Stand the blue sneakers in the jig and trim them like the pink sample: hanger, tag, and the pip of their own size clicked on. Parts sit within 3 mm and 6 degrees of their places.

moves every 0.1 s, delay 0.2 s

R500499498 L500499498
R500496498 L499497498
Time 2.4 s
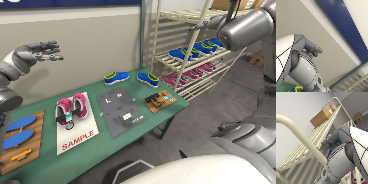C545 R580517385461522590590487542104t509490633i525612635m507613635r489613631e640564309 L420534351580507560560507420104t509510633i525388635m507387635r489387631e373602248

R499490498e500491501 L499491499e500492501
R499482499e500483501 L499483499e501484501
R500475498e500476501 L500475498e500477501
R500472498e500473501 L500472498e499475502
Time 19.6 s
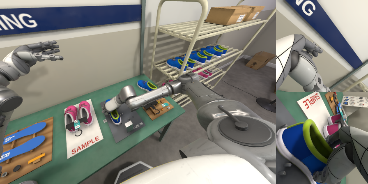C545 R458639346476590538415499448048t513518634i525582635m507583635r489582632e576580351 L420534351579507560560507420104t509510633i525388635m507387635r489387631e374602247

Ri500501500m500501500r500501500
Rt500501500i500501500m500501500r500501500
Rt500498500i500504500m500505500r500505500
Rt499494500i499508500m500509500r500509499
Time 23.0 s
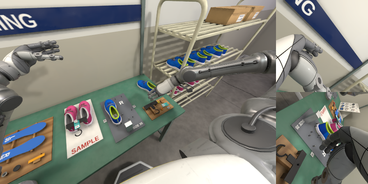C545 R537613358475589538414499448070t512508634i525594636m506594636r489594631e634525315 L420534351580507560560507420104t509510633i525388635m507387635r489387631e373602248

hold
hold
hold
hold
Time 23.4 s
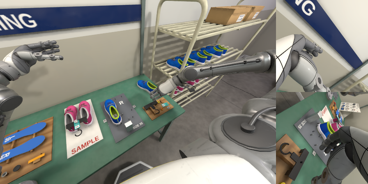C545 R539613358476590538415499448070t512508634i525594636m506594636r489594631e635524313 L420534351579507560560507420104t509510633i525388635m507387635r489387631e373602248

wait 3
B500498500
B499492500
B499483499
R502500499 B498473499
B497464499
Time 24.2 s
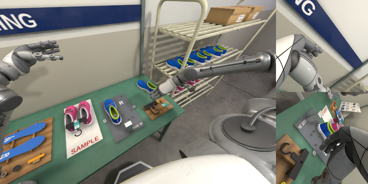C544 R540613358477590538415500448070t512508634i525594636m506594636r489594631e638524314 L420534351580506560560507420104t509510633i525388635m507387635r489387631e376602248

B496455499
B496448498
B495442498
B494437498
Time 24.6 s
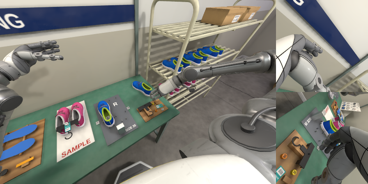C545 R540613358477590538414499448070t512508634i525594636m506594636r489594631e636524313 L420534351580506560560507420104t509510633i525388635m507387635r489387631e374602248

B494433498
B494430497
B494428497
B494427497
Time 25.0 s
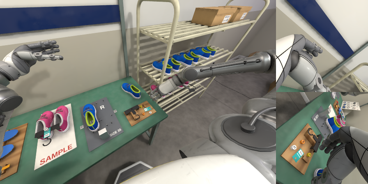C545 R539613358476590538415499448070t512508634i525594636m506594636r489594631e636524313 L420534351580507560560507420104t509510633i525388635m507387635r489387631e374602248

B494429498
B495431498
B495435498
B495439497
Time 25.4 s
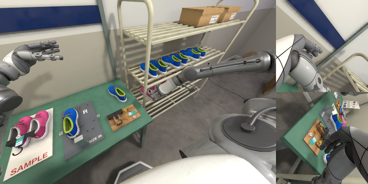C545 R539613358476590538415499448070t512508634i525594636m506594636r489594631e638524314 L420534351579507560560507420104t509510633i525388635m507387635r489387631e376602249

B495444498
B496451498
B496459499
B497468499
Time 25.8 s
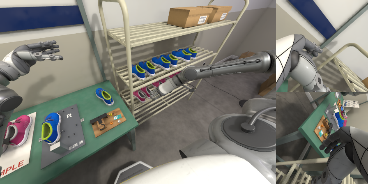C545 R539613358476590538415499448070t512508634i525594636m506594636r489594631e635524313 L420534351579507560560507420104t509510633i525388635m507387635r489387631e373602247

B498477499
B499486499
hold
hold
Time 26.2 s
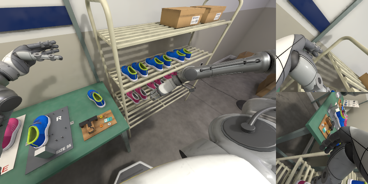C545 R539613358476589538415499448070t512508634i525594636m506594636r489594631e635524313 L419534351579507560560507420104t509510633i525388635m507387635r489387631e373602247

hold
hold
hold
hold
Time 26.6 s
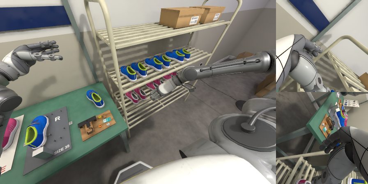C545 R539613358476590538415499448070t512508634i525594636m506594636r489594631e636524313 L420534351579507560560507420104t509510633i525388635m507387635r489387631e373602247

hold
hold
L499504500500501503500t500499500i500501500m500501500r500501500
L499509502500503507500t501496501i500504501m500504500r500504500
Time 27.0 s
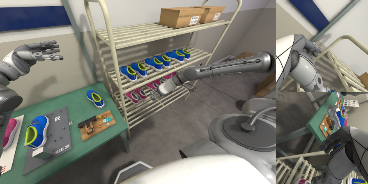C545 R539613358476590538415499448070t512508634i525594636m506594636r489594631e635524313 L420534351579507560560507420104t509510633i525388635m507387635r489387631e373602248

L499515504501505512500t501494500i500507500m500508500r500507500
L498520505501506515500t501494500m500510500r500509500
L497524506501507517500t501496500i500504500m500505500r500505500
L497524506501508518500t501495500i500504500m500504500r500504500
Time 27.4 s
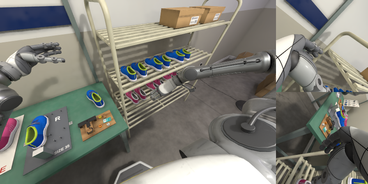C545 R539613358476590538415499448070t512508634i525594636m506594636r489594631e635524313 L420538352581514557556513418097t509506634i525393636m506392635r489391631e371600245

L498524506501508518500t500490501i500506501
L498524506500507518500t500499500i500501500m500501500r500501500
L499524506500507518500t500501500i500500499r500501500
L499524506501507518500i500499499
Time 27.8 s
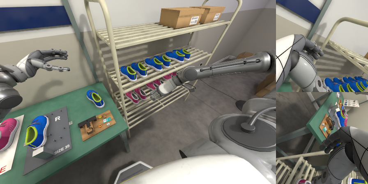C545 R539613358476590538415499448070t512508634i525594636m506594636r489594631e636524313 L419549355581534549541527413082t511498634i525399636m506399635r489398631e364591240

L499524507501507518500
L500524507501508518500
L500524506500508518500
L500524506501507518500
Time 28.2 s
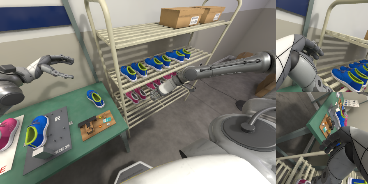C545 R539613358476590538415499448070t512508634i525594636m506594636r489594631e635524313 L419560358574553541524536410083t511498634i525399635m506399635r489399631e360582239

L500523506501507518500
L500524506501507518500
L500524507501507518500
L501525507501507518500
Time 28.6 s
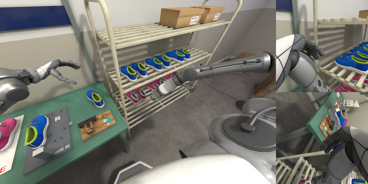C545 R539613358476590538415499448070t512508634i525594636m506594636r489594631e636524313 L418573361560573533501541409083t511499634i525399635m506399635r489399631e358575243

L501525506500507518500
L501524506501508518500
L501524506501508518500
L501525506501507518500
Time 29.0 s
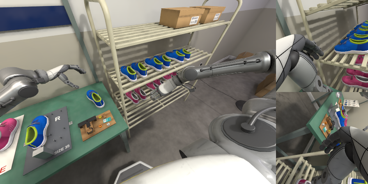C545 R539613358476590538415499448070t512508634i525594636m506594636r489594631e636524313 L418583364545584529483540410083t511499634i525399635m506399635r489399631e359573247

L501525506501507519500
L501526506501507519500
L501525506501507518500
L501526505501507518500
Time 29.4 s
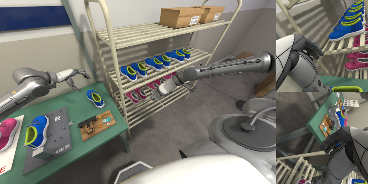C545 R539613358476590538415499448070t512508634i525594636m506594636r489594631e636524313 L417596367522594526461533414083t511499634i525399635m506399635r489399631e361572254

L501526505501508518500
L501526506501508518500
L501525507501507518500
L501523509501507518500
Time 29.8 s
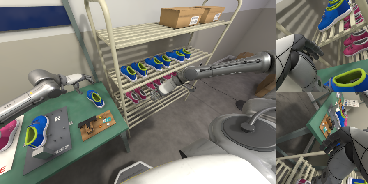C545 R539613358476590538415499448070t512508634i525594636m506594636r489594631e635524313 L417606370502597526447523418083t511499634i525399635m506399635r489399631e363573258

L500518513501507517500
L498514516501507516500
L498508515501505512500
L498504511500503508500
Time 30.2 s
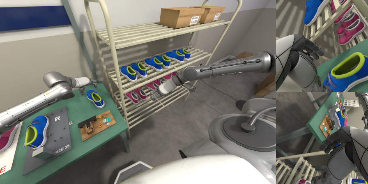C545 R539613358476590538415499448070t512508634i525594636m506594636r489594631e635524313 L416616374481594527434508425083t511499634i525399635m506399635r489399631e367574265

L499500506500502504500
hold
L499499498501500500500
L499499498
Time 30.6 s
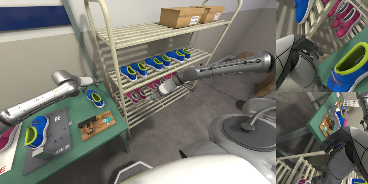C545 R539613358476590538415499448070t512508634i525594636m506594636r489594631e635524313 L415618380470591529430499429083t511499634i525399635m506399635r489399631e370573271

hold
hold
hold
hold
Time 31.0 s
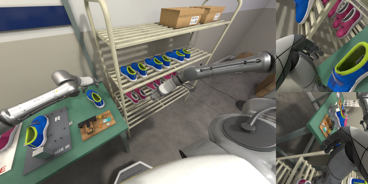C545 R539613358476590538415499448070t512508634i525594636m506594636r489594631e635524313 L415618380470591530430500429083t511499634i525399635m506399635r489399631e370573270

L500499497
hold
L499499498
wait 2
L499508499
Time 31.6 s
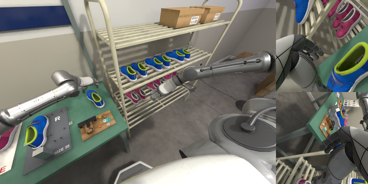C545 R539613358476590538415499448070t512508634i525594636m506594636r489594631e635524313 L415618379470591530430500429083t511499634i525399635m506399635r489399631e370573270

L499518499t500499500i500504501m500502500r500502500
L499529499t501496500i500507501m500505500r500505500
L499533500i500506500m500505500r500505500
L499535499t501496500m500505500r500505500
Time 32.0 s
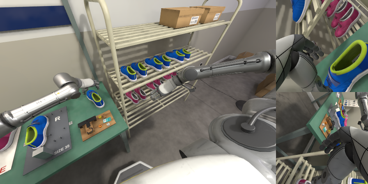C545 R539613358476590538415499448070t512508634i525594636m506594636r489594631e635524313 L415623380470591529430500429081t511498634i525401636m506400635r489400631e371575270

L500532499t500499500i500499500m500501500
L500526498t500490500i500504500m500503500
L500518498t500499500i500501500m500501500
L500508499t500497500i500502500m500502500
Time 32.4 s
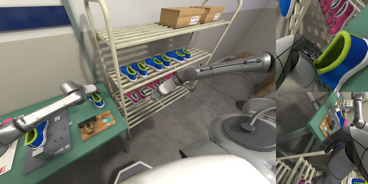C545 R539613358476590538415499448070t512508634i525594636m506594636r489594631e635524313 L415637380470591529430500429072t511494634i525405635m506405635r489406631e373583269

L500502499t500503500i500498500m501500500
Lm500499500
Lt500499500i500502500m500502500r500502500
Lt501496500i500505500m500505500r500505500
Lm500505500r500505500
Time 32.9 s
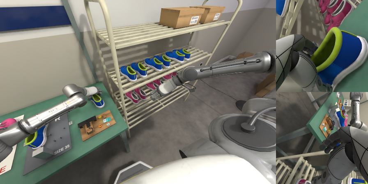C545 R539613358476590538415499448070t512508634i525594636m506594636r489594631e635524313 L415641380470591530430500429069t512491634i525407635m507406635r489406631e375586269

Lt501496500i500505500m500505500r500505500
Lt501496500i500505500m500499500r500505500
Lt501496500i500505500m500499500r500505500
Lt500495500i500503500m500502500r500504500
